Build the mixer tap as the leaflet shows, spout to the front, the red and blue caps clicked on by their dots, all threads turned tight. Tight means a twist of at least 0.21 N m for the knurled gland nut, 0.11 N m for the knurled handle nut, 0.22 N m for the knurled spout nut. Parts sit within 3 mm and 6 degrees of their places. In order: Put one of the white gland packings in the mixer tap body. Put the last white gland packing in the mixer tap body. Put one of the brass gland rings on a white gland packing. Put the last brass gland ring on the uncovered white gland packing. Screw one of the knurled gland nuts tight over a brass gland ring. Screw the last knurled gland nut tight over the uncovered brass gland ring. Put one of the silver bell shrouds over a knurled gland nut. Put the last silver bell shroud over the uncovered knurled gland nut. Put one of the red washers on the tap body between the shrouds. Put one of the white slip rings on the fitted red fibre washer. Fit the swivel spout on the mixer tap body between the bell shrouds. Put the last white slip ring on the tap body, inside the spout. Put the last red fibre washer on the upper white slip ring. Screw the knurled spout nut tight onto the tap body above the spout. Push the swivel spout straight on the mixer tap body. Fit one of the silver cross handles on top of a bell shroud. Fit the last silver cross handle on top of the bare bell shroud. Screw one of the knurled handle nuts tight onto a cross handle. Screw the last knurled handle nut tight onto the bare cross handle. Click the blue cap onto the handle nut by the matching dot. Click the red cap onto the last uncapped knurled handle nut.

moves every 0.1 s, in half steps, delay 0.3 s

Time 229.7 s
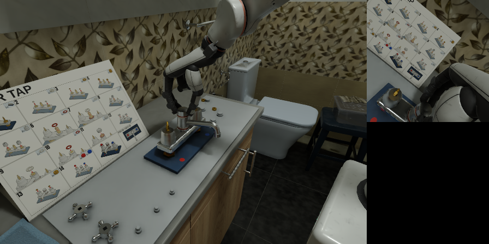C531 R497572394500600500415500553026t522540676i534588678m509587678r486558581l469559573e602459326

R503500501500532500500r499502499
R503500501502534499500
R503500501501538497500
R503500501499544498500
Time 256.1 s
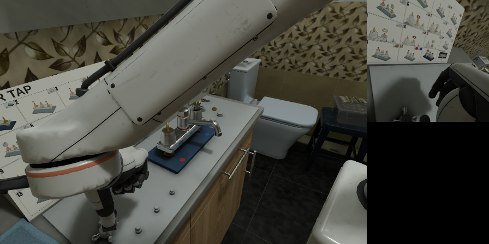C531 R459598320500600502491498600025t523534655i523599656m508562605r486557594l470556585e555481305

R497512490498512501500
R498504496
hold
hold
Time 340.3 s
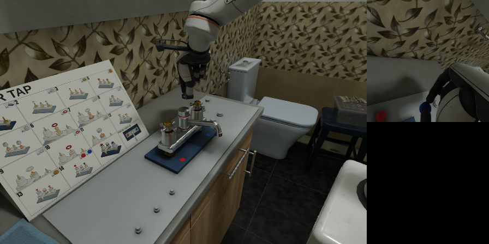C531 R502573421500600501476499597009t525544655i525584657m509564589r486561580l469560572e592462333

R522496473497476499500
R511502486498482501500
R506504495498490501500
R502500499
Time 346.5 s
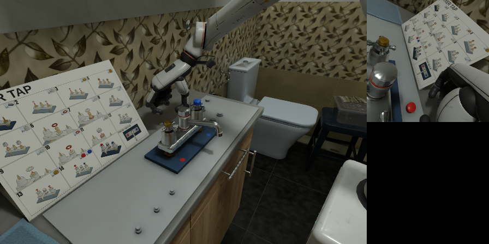C531 R484594418500600501405500468025t524534654i524599656m509562605r486557594l470556584e573482364

R495530487498472501500
R498518492500480500500
R500504496500490500500
R504500498
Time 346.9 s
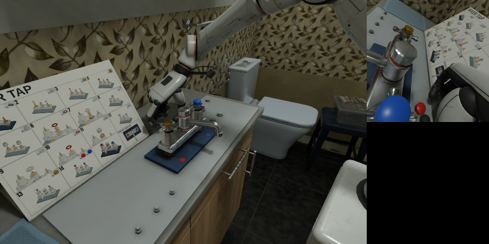C531 R482602415500600501416500446025t524534654i524599656m509562605r486557594l470556584e569488368

hold
hold
hold
hold
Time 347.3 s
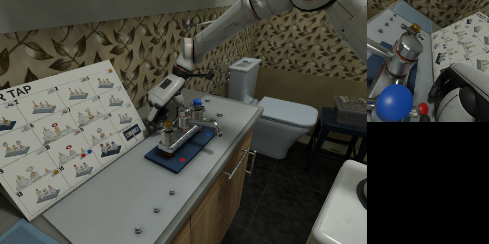C531 R482604415500600501420500440025t524534654i524599656m509562605r486557594l470556584e567491369

R500498500
R499498498
hold
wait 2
R504504500t501506500i501495500
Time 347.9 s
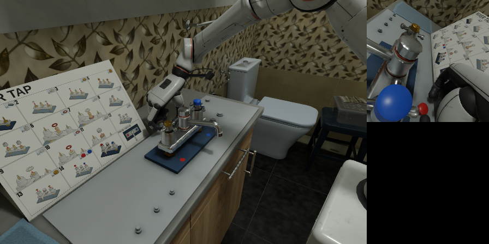C531 R482604415500600501420500440025t524534654i524599656m509562605r486557594l470556584e567491369

R506510499
R506510499i500495500
R504506498i500495500
R502504499t500501500
Rt500501500i501495500
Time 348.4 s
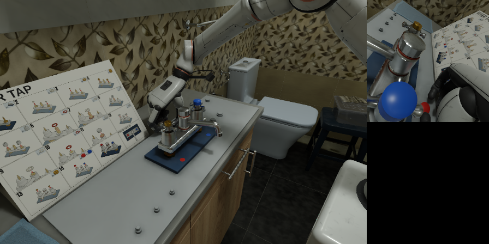C531 R483606414500600500420500440017t524540654i525594656m509562605r486557594l470556584e567492370

Rt500503500i501495500
Rt500503500i500495500
Rt500504500i500495500
Rt500503500i500495500
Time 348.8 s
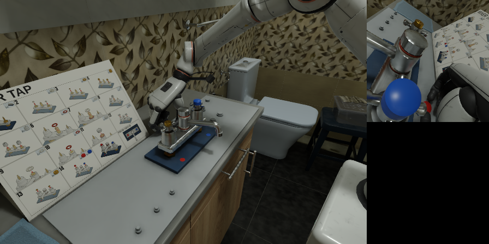C531 R483607414500600500420500440013t525541654i525590656m509562605r486557594l470556584e567492370

Rt500503500i501495500
Rt500500499i500498499
Rt500503498i501496497m500500498r500501498l500500498
Rt500506497i501494496m500500495r500500496l501500496
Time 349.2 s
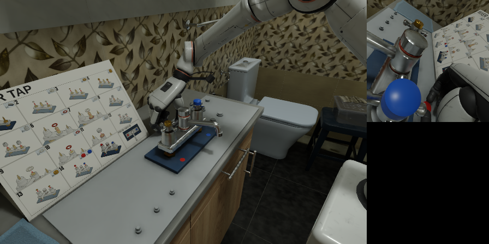C531 R483606414499600500420500440008t525545655i525585657m509562605r486557594l470556584e567492370

R502496499t501507497i501493497r500500496l501501496
R502490499t501509497i501492497m500500495r500500496l501501496
R502482499m500500496r500500496l501501496
R504468498m500500496r500501496
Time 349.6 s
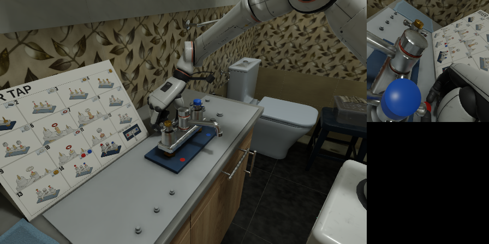C531 R483607414500600500420500440008t524544655i526585656m509562602r486557591l470556581e567492370

R503452496500502500500m500500496r500501496l500501497
R501434493500512500500m500500496r500501496l500501497
R497420486500524500500m500500496r499501496l500501497
R497416472500530500500m500500496r499501497l500501497
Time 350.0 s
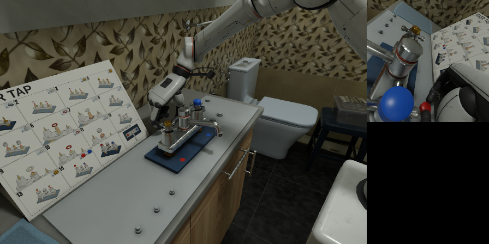C531 R483600414499600501419500441008t525544655i525585657m509562596r486558585l470557577e568489368

R498418461500532500500
R500426448498532501500m500502498r500502498l500501499
R505434435498530501500
R508448424500530500500
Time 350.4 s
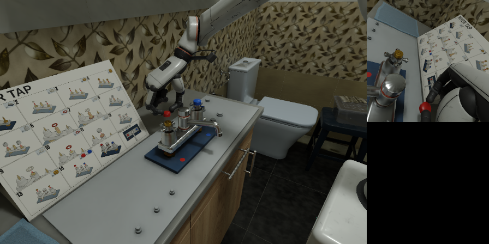C531 R482583409500600501409500460008t525544655i525585657m509562591r486558581l469559573e575477357

R511456418500530500500
R516470418500530500500
R519482423500530500500
R516496435500530500500
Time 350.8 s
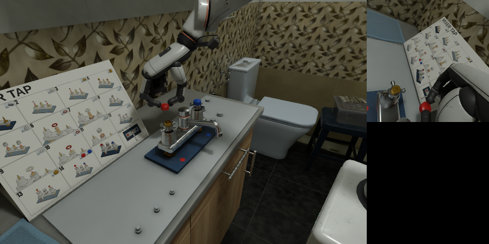C531 R483571393499600501402499483009t525544655i525585657m509564590r486560580l469559572e587465341

R513506451497530499500
R509510470497524499500
R504508487500516500500
R503504496
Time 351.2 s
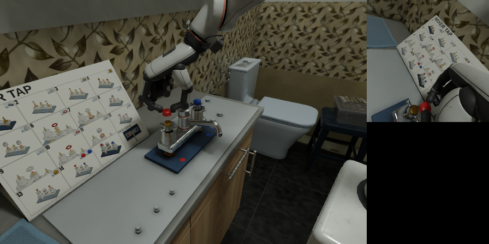C531 R486570379499600500400499507009t525544655i525585657m509564590r486560580l469559572e597460328

R502500499500502500500
hold
hold
R504502503
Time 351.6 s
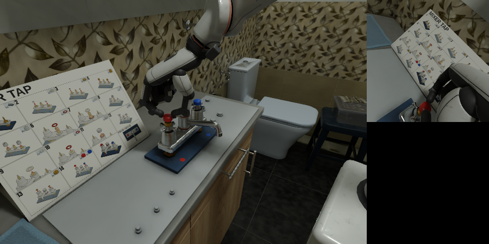C531 R487571377499600501401499514009t525544655i525585657m509564590r486560580l469559572e598460327

R502506504
R502508504
R503508501
R503504501
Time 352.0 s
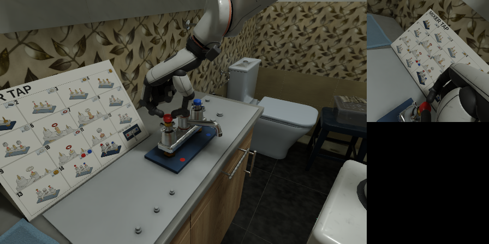C531 R487572378500600500401499514009t525544655i525585657m509564590r486560580l469559572e598460327

hold
R502500499
hold
hold
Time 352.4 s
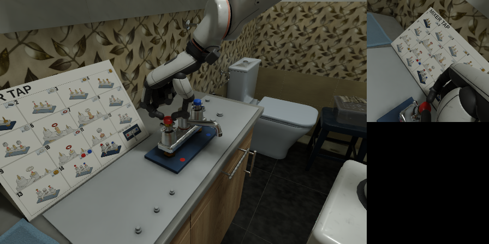C531 R487573378500600501401499514009t525544655i525585657m509564590r486560580l469559572e597460328

hold
R503500501
hold
R503506501
R502510499
R502514499
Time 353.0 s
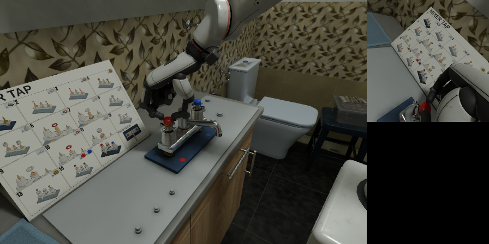C531 R487574378500600501401499514009t525544655i525585657m509564590r486560580l469559572e597460328

R503512501
R503512501
hold
R504504498
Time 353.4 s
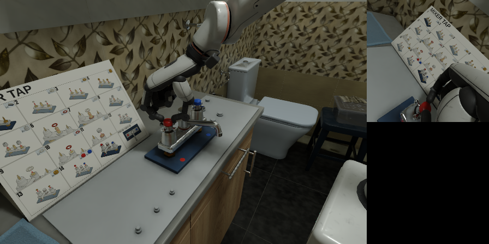C531 R487575378499600501401499514009t525544655i525585657m509564590r486560580l469559572e596461328

R504498498
R504494498
R502492499
hold
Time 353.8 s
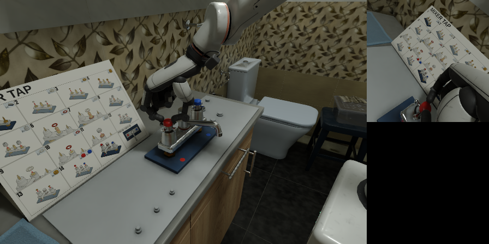C531 R487575378499600501401499514009t524544655i525585657m509564590r486560580l469559572e596461328

hold
Rt501504498i501496498
Rt500501500i500501500
R503496501t500499500
Rt500498500i500502500
Rt500497500i500503500
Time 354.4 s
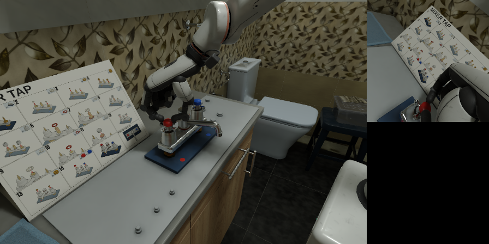C531 R487575378500600500401500514009t524544655i525585657m509564590r486560580l469559572e596461328

R504498498t500494499i499508499m500499506r500497504l500500503
R504488498t499489501i498512499m500499508r500498509l500499505
R505474497t496486508i497515505m500500508r500500507l500498505
R508456494t496491506i498511506m500500508r500500504l501497507
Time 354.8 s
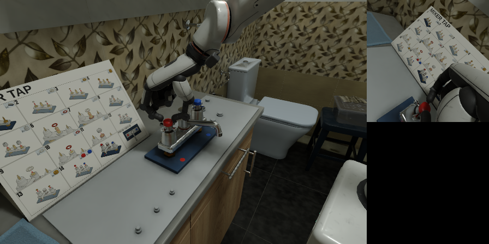C531 R487575378499600500401499514012t524542655i525588657m509564590r486560580l469559573e596460328

R514444488t499496503m500499507r500500503
R523438479m500499505l501498504
R535438471t501500500m500499503r500500503l501500502
R543446462t499500500r500500503l501500502
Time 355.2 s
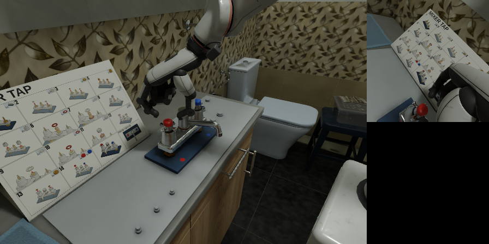C531 R487568377499600501401499514034t521528661i522604662m509563601r486558588l469556580e601459325

R549454455t500500501m500500501
R554466447t501500500r500499502
R557474448t501500500
R554484452
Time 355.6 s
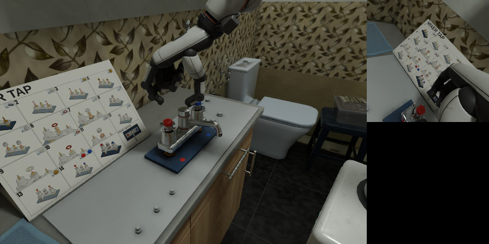C531 R494557371499600501401498514033t522528661i522604662m509561605r486558592l470556584e611458319

R547490456
R534494466
R525496478498500496500
R512500489
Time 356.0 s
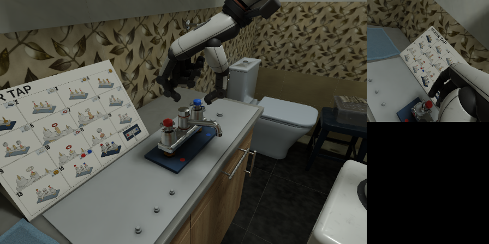C531 R506551360498600501401498515033t522528661i522604662m509562606r486557594l470556584e629461308

hold
hold
hold
hold
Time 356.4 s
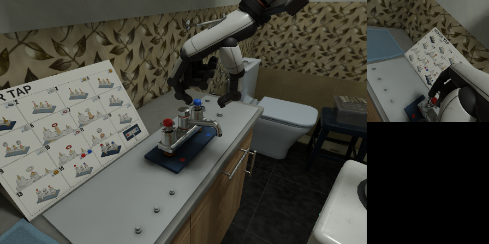C531 R511550355499600501401499515033t522528661i522604662m509562606r486557594l470556584e633461306

hold
hold
R501500502
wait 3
R504510512500484500500
